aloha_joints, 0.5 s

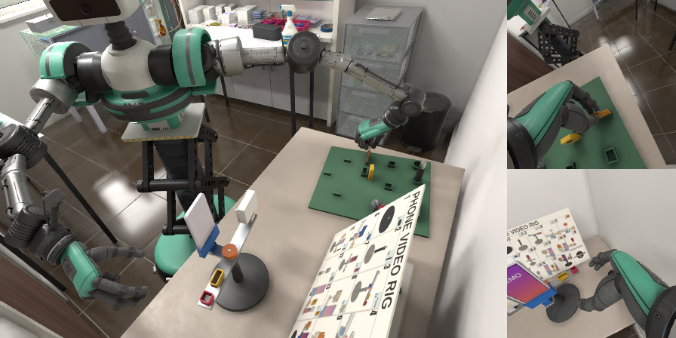R joints 83 8 -77 55 107 -40 23, 610 163 212, -31 70 -64, 92 40 -1, 72, tips 14 3 124, 24 90 126, 6 91 125, -10 40 66, -21 39 60. L joints 47 96 -89 40 129 -99 -170, 77 731 73, -12 11 -99, 31 95 7, 4, tips 15 -34 124, 23 -52 126, 6 -54 125, -10 -40 66, -21 -39 60. Torso joints 267. Base. Camera 869 475 721, -72 -14 -68, -7 99 -12
[0.826, 1.675, -1.555, 0.699, 2.252, -1.731, -2.967, 0.04, 0.015, -0.034, 0.124, 0.023, -0.052, 0.126, 0.006, -0.054, 0.125, -0.010, -0.040, 0.066, -0.021, -0.039, 0.060, 1.442, 0.142, -1.339, 0.951, 1.859, -0.703, 0.405, 0.75, 0.014, 0.003, 0.124, 0.024, 0.090, 0.126, 0.006, 0.091, 0.125, -0.010, 0.040, 0.066, -0.021, 0.039, 0.060, 0.267, 0.000, 0.000, 0.000]

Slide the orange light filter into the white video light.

[0.835, 1.706, -1.524, 0.728, 2.223, -1.752, -2.952, 0.00, 0.015, -0.040, 0.123, 0.024, -0.050, 0.125, 0.006, -0.051, 0.124, -0.010, -0.040, 0.066, -0.021, -0.039, 0.060, 1.442, 0.143, -1.339, 0.953, 1.859, -0.703, 0.406, 0.75, 0.014, 0.003, 0.124, 0.024, 0.090, 0.126, 0.006, 0.091, 0.125, -0.009, 0.040, 0.066, -0.021, 0.039, 0.059, 0.267, 0.000, 0.000, 0.000]
